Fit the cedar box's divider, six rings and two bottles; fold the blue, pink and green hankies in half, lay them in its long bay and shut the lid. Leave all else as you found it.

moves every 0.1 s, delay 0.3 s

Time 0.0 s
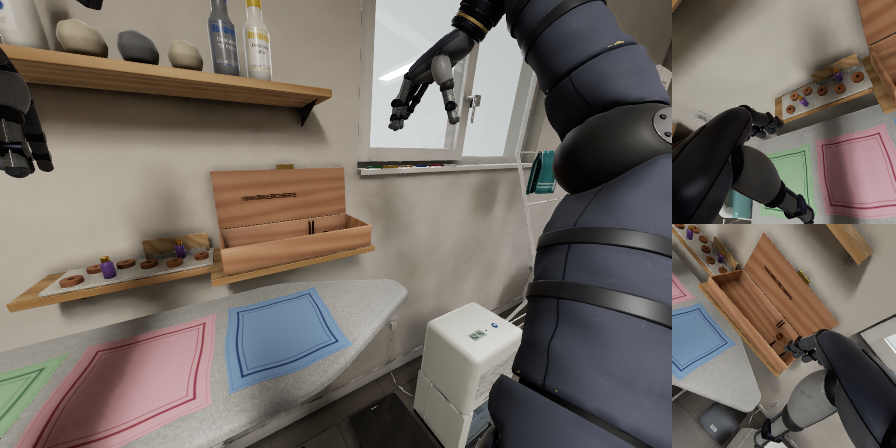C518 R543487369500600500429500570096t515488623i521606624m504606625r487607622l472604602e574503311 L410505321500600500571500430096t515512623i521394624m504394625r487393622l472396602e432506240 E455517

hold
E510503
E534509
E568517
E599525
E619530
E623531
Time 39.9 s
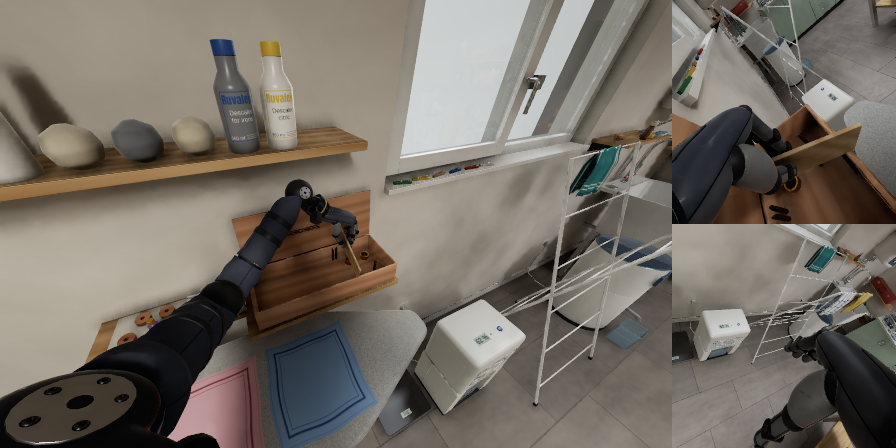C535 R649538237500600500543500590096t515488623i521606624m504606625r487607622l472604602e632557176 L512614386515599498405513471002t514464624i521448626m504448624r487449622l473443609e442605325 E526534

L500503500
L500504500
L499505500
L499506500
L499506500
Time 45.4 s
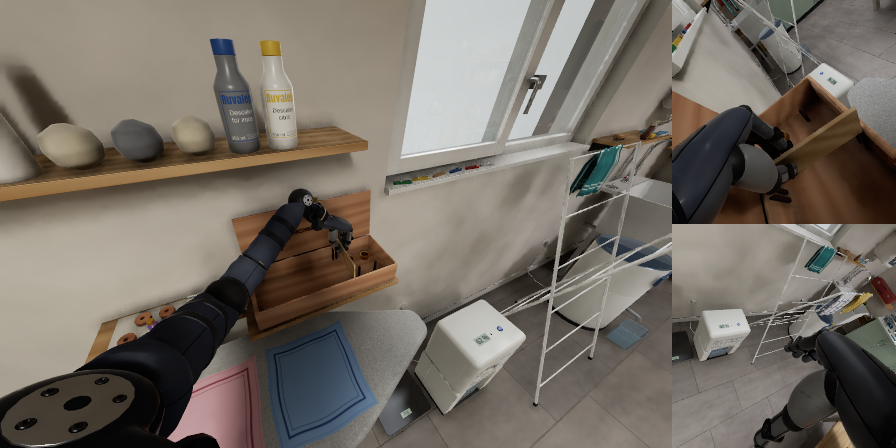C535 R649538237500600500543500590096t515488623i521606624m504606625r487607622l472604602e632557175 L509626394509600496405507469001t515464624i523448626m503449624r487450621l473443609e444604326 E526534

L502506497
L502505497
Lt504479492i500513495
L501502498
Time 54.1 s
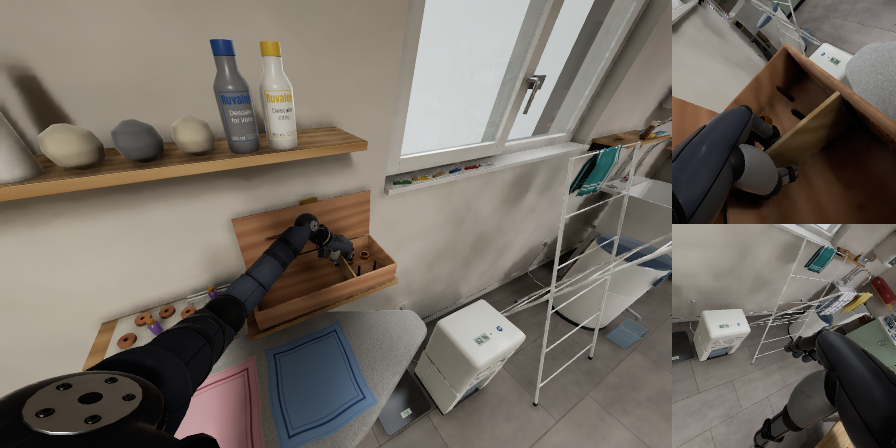C535 R649538237500600500543500590096t515488623i521606624m504606625r487607622l472604602e632557176 L509644394503600507405505468009t515468625i520444626m504445624r488446622l473439609e443612321 E526534

Lm500499501
hold
Lm500499500
hold
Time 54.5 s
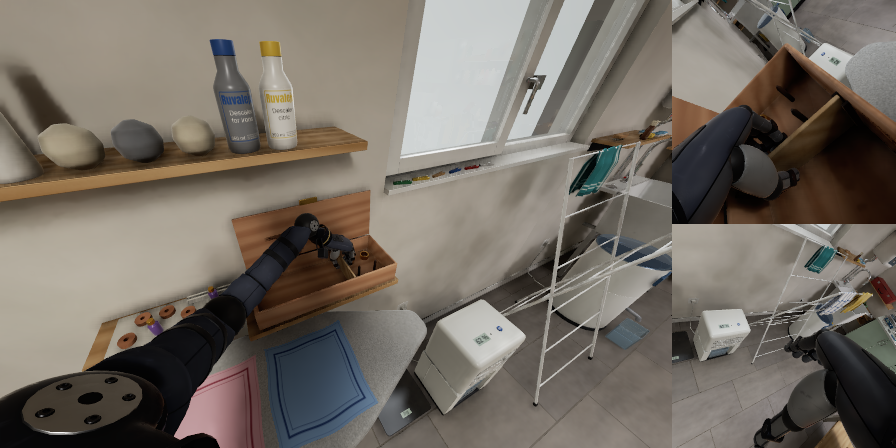C535 R649538237500600500543500590096t515488623i521606624m504606625r487607622l472604602e632557176 L509644394503600507405505468018t515470625i520437625m504438625r488436621l473434609e443612321 E526534

hold
L500497500
L500494500
L500490500
L499488499
L499486499
L499485499
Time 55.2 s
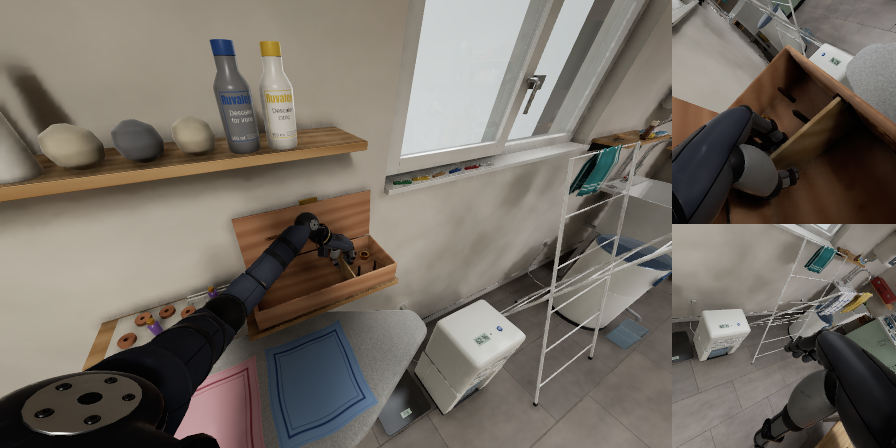C535 R649538237500600500543500590096t515488623i521606624m504606625r487607622l472604602e632557176 L509643394503600507405505468018t515469625i520437625m504437625r488436621l473434609e443611321 E526534

L500484498
L501485497
L501487495
L501488495
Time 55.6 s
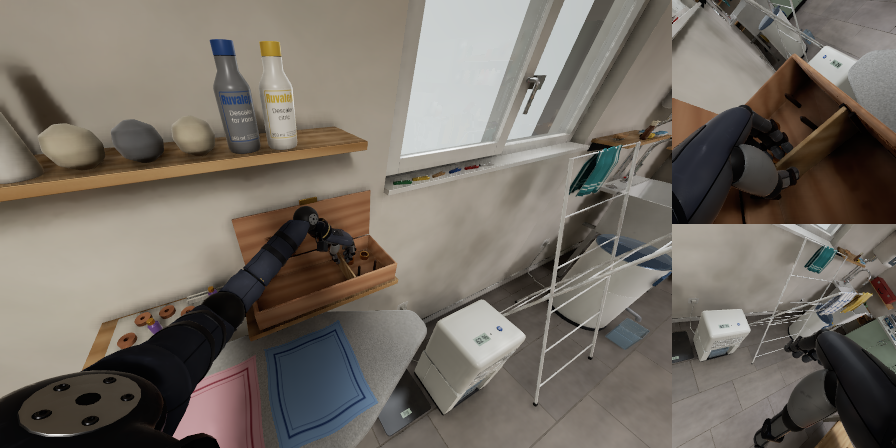C535 R649538237500600500543500590096t515488623i521606624m504606625r487607622l472604602e632557176 L509637394503600507405505468018t515469625i520437625m504437625r488436621l473434609e442610322 E526534

L501491496
L501493498
hold
hold
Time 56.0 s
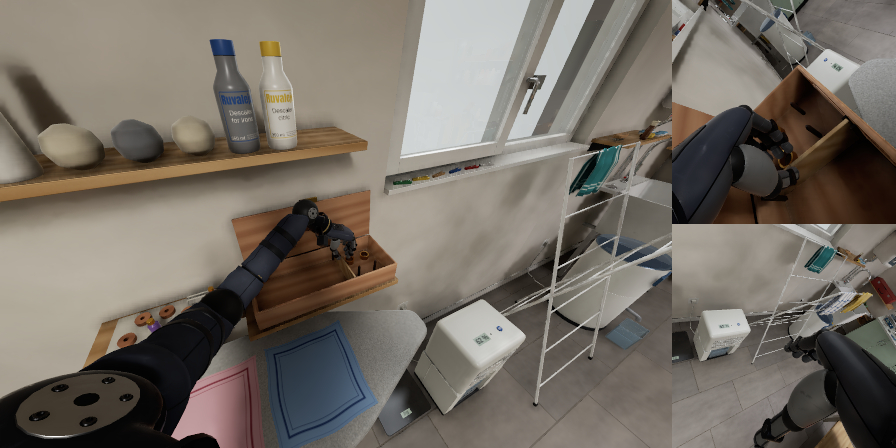C535 R649538237500600500543500590096t515488623i521606624m504606625r487607622l472604602e632557176 L509631392503600507405505468018t515469625i520437625m504437625r488436621l473434609e441609323 E526534

hold
L498501498
L496501496
L495502495
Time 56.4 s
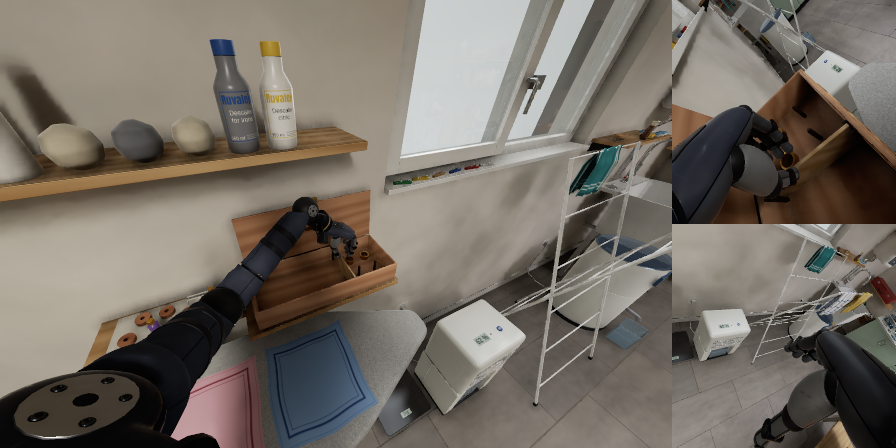C535 R649538237500600500543500590096t515488623i521606624m504606625r487607622l472604602e632557176 L510629392503600507405505468018t515469625i520437625m504437625r488436621l473434609e441608323 E526534

L494502495
L494503496
L495504496
L497505497
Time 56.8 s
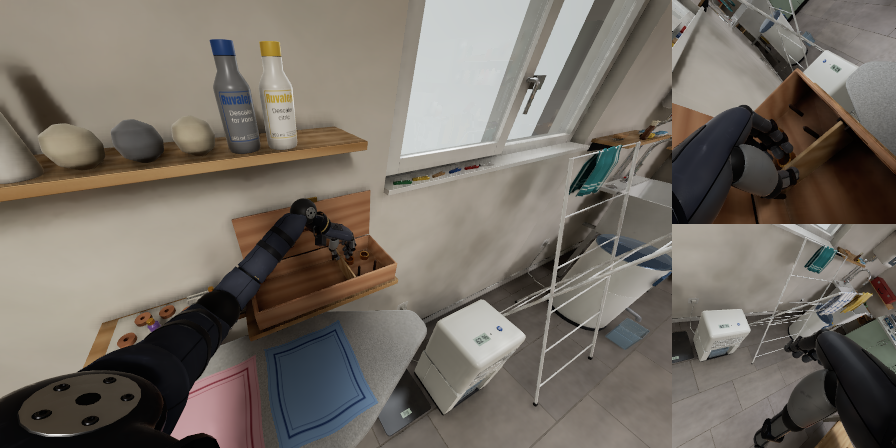C535 R649538237500600500543500590096t515488623i521606624m504606625r487607622l472604602e632557176 L508630390503600507405505468018t515469625i520437625m504437625r488436621l473434609e439610322 E526534

L499505499
L500505500
L500505500
L500505500
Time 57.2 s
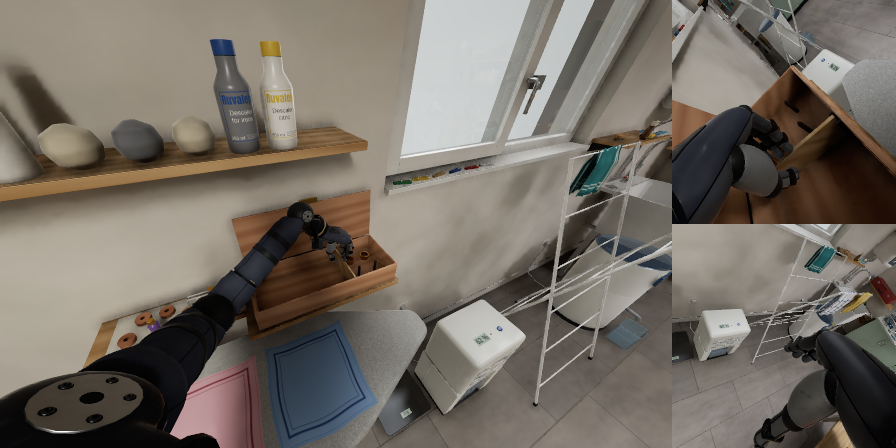C535 R649538237500600500543500590096t515488623i521606624m504606625r487607622l472604602e632557176 L506632389503600507405505468018t515469625i520437625m504437625r488436621l473434609e437611320 E526534

Li501499501
hold
Li501498501
hold
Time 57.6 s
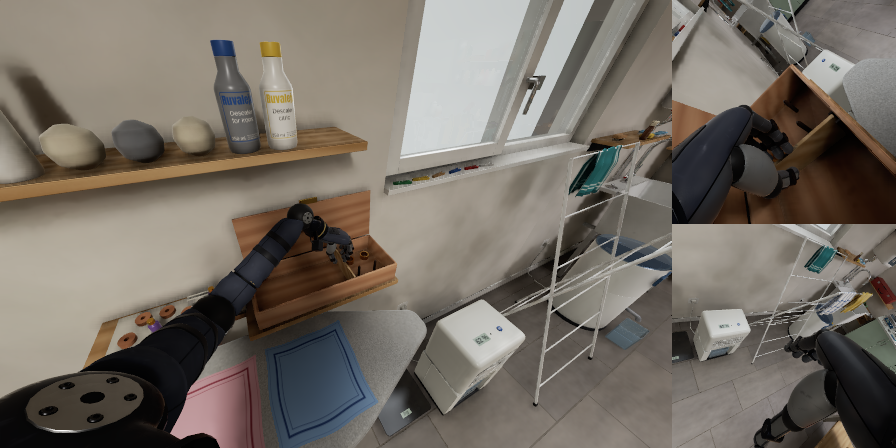C535 R649538237500600500543500590096t515488623i521606624m504606625r487607622l472604602e632557176 L507633389503600508405506468017t515469625i520438625m504437625r488436621l473434609e437611320 E526534

Li500497501
Lt500502500i500495501m500499500r500499500l500498500
L500501499
L500496499t500504500i501492501m500497500r500497500l500497500
L500489498i501493500m500497500l500497500
L499483497500498500500t500503500i500497500m500497500r500497500
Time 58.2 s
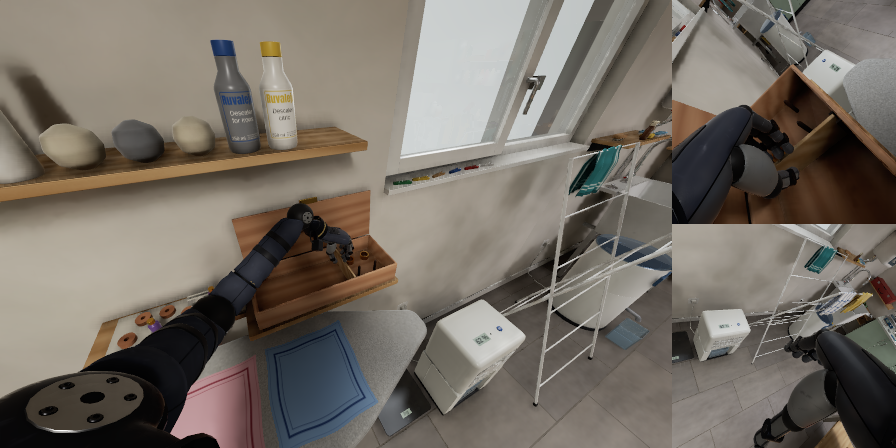C535 R649538237500600500543500590096t515488623i521606624m504606625r487607622l472604602e632557176 L507633389504600508405506468018t515470625i521438625m504437625r488436621l473434609e437611320 E526534

L496484495499495500500t500504500i499499500m500496500r500496500l500496500
L493488493499492500500i499499500m500496500r500496500
L490493492499490500500t500505500i500496500m500494500r500494500l500494500
L488495491499488500500t500503500i500498500m500497500r500497500l500497500
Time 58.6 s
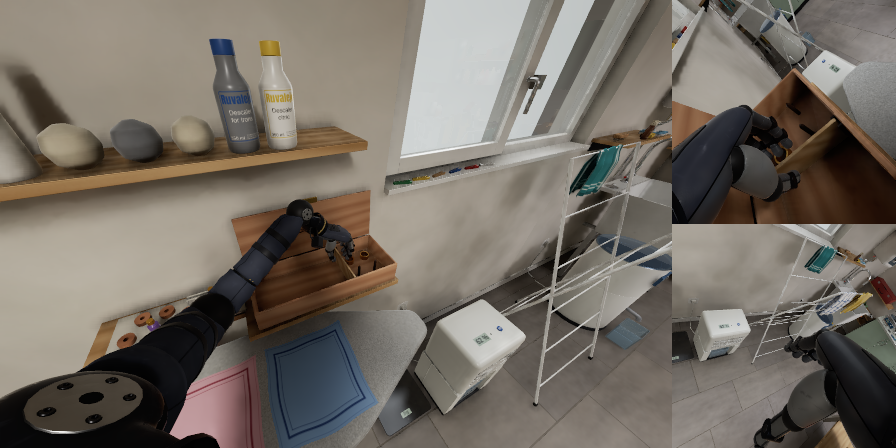C535 R649538237500600500543500590096t515488623i521606624m504606625r487607622l472604602e632557175 L506629388503600507406505467027t515474625i522430626m504433625r488433621l473430609e437610320 E526534

L487495491498487500500t500506500i500494500m500494500r500494500l500494500
L488495490498487500500t500503500i500498500m500498500r500498500l500498500
L488496490499487500500t500507500i500493500m500493500r500493500l500493500
L488496490499487501500t500503500i500498500m500498500r500498500l500498500
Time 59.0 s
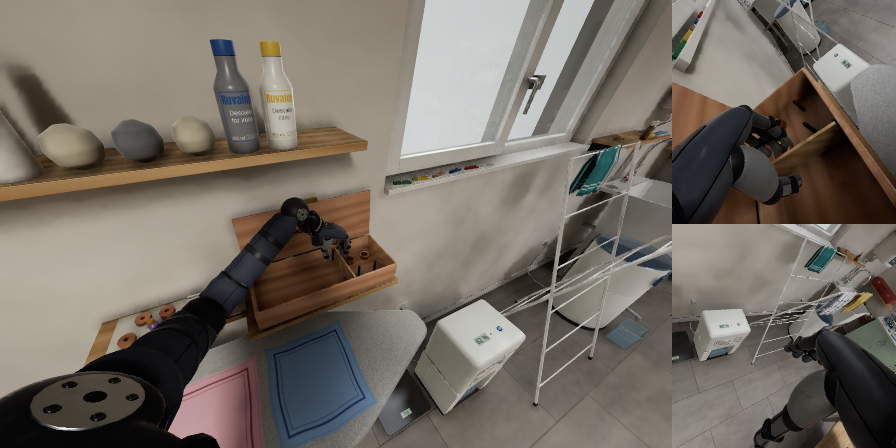C535 R649538237500600500543500590096t515488623i521606624m504606625r487607622l472604602e632557176 L502625384502600506411505454036t515478625i521427626m504427625r488427621l473425609e432611318 E526534

L488495490498488501500t500508500i500492500m500492500r500493500l500495500
L488495490498488500500t501503500i500498500m500498500r500498500l500498500
L488496490498487500500t501508500i500492500m500492500r500492500l500492500
L488495491499487500500t500503500i500497499m500497500r500497500l500496500
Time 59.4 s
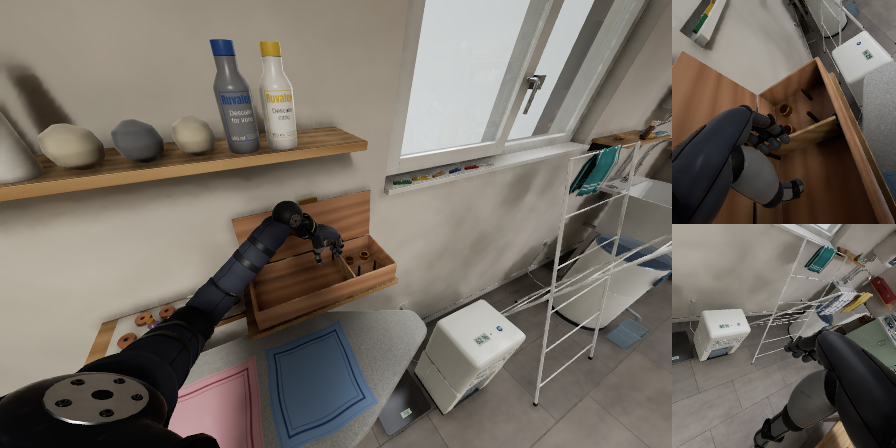C535 R649538237500600500543500590096t515488623i521606624m504606625r487607622l472604602e632557176 L496622380501600504424503435048t514485625i521422626m504421625r488421621l473419609e426613314 E526534

L488495491499488500500t500508500i500492499m500492500r500492500l500494499
L489496492498490500500t500504500i500496500m500496500r500496500l500499500
L491497493498491501500t500506500i500494500m500494500r500494500l500497499
L493497495499492501500t500504500r500496500l500498500
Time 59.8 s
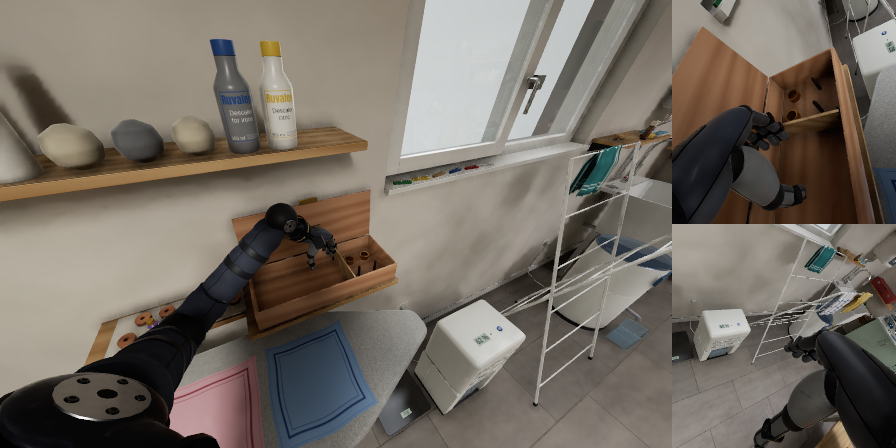C535 R649538237500600500543500590096t515488623i521606624m504606625r487607622l472604602e632557176 L492621376501600502436502423062t515491625i521415626m504415625r488414622l473412609e424614312 E526534

L495498496500494500500t500504500i500497500m500497500l500497499
L496499496500496500500r500498500
Lm500499500l500497499
Ll500498500
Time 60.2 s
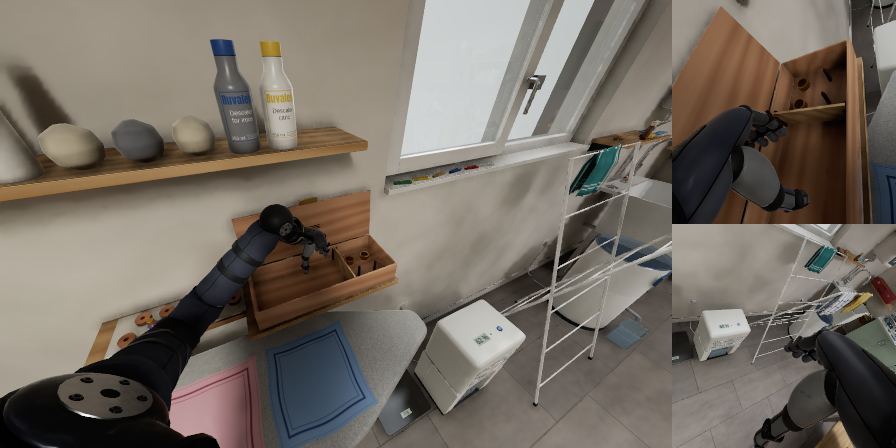C535 R649538237500600500543500590096t515488623i521606624m504606625r487607622l472604602e632557176 L488619372500600501449501414075t515498625i521408625m504408625r488407622l473408608e421614310 E526534

Ll500499500
hold
hold
Lt500501500i500498500m500499500r500501500
L499499500t500505500i501494500m501496500r500517497l500507502
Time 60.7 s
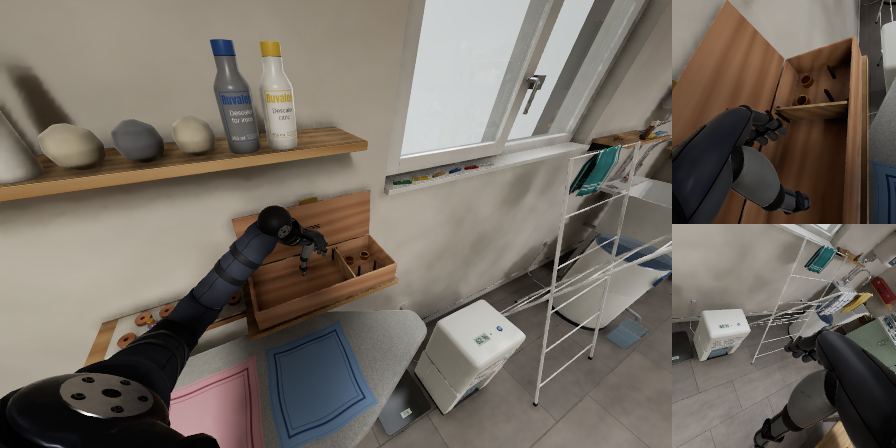C535 R649538237500600500543500590096t515488623i521606624m504606625r487607622l472604602e632557176 L487619372500600501451501413078t515500625i521407625m504407625r488406622l473406607e421614310 E526534

Lt500509499i502491499m501491500r501545480l504534500
Lt500510498i502491499m502489500r502547460l507553479
Lm501491500r502530452l505542456
Lt500504499i501497499r501510467l502517455
Lr501502486l500501477
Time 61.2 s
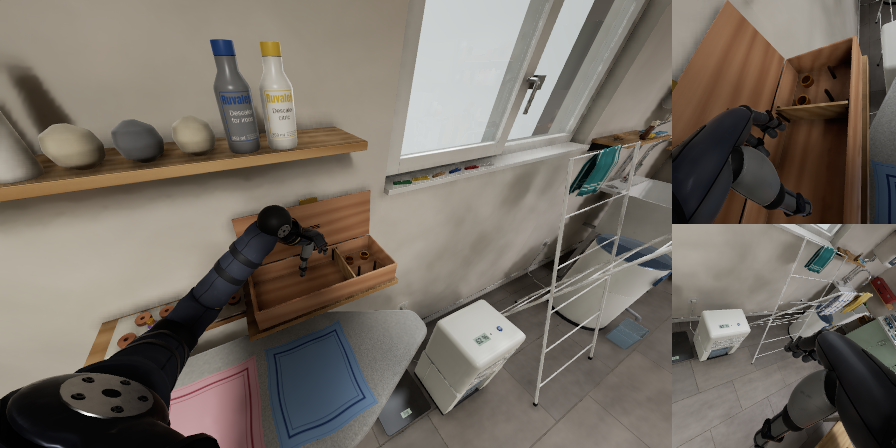C535 R649538237500600500543500590096t515488623i521606624m504606625r487607622l472604602e632557176 L487618372500600501451501413096t515508624i523397625m505398625r488450600l477444606e421614310 E526534

Lr500500496l500499491
Li500497499r500500498l500499497
hold
Ll500500499
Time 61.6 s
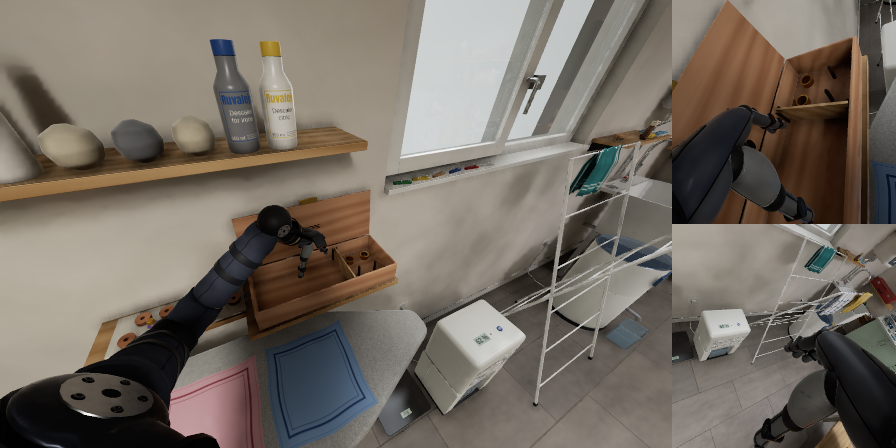C535 R649538237500600500543500590096t515488623i521606624m504606625r487607622l472604602e632557176 L487618372500600501451501413096t515512623i523398625m506394625r490460568l479462563e421614310 E526534

hold
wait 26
L496501498t500490502i500505501m500505500
L492501497t500483502i500512501m500512500
L487501496t500485501m500512500
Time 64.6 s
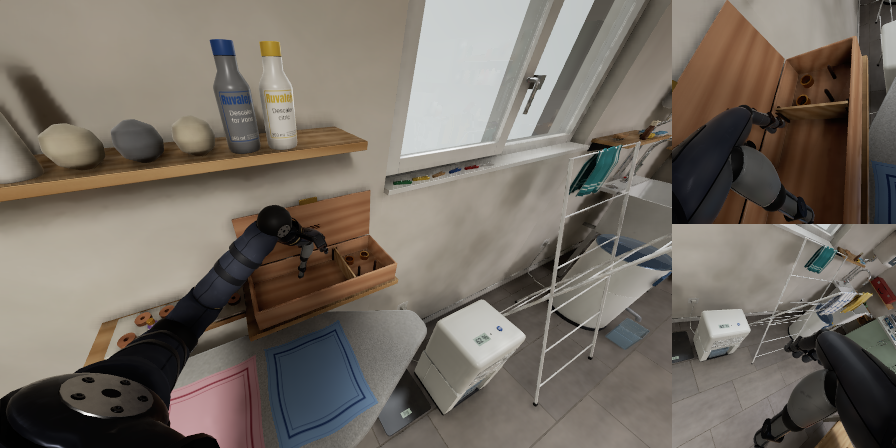C535 R649538237500600500543500590096t515488623i521606624m504606625r487607622l472604602e632557176 L487618372500600501451501413096t515512623i523395625m506394625r490460566l478461560e421614310 E526534

L482501494t500489500i500506499m500511500
L478502492t500490500i500507499m501512500
L474502491t500488500i500510500m501512500e480501482
L470502490501500499500t500495500i500510500m500512500e477501477
